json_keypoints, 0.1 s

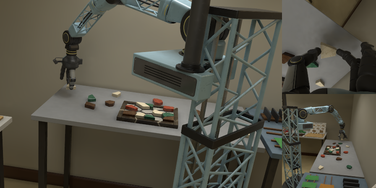R 939 21 75, 5 -1 -100, 95 -32 5, 48, tips 0 -37 176, 30 105 172, 0 34 178, -30 106 171. Base. Camera -647 968 681, 68 -66 -33, -67 -74 11
{"arm": {"points": [932.8, 23.0, 195.3, 906.5, 32.2, 73.7, 971.0, 10.3, 77.2], "thumb": [0.0, -37.4, 175.8], "index": [30.3, 105.1, 171.7], "middle": [0.0, 34.1, 177.8], "ring": [-30.3, 105.6, 171.2]}, "base": [0.0, 0.0, 0.000]}

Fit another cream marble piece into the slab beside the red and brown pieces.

{"arm": {"points": [887.6, 7.5, 202.7, 870.3, 19.8, 81.6, 915.6, -8.9, 84.1], "thumb": [0.0, -29.1, 174.0], "index": [30.3, 101.3, 173.5], "middle": [0.0, 21.7, 174.9], "ring": [-30.3, 99.4, 174.7]}, "base": [0.1, 0.0, 0.000]}
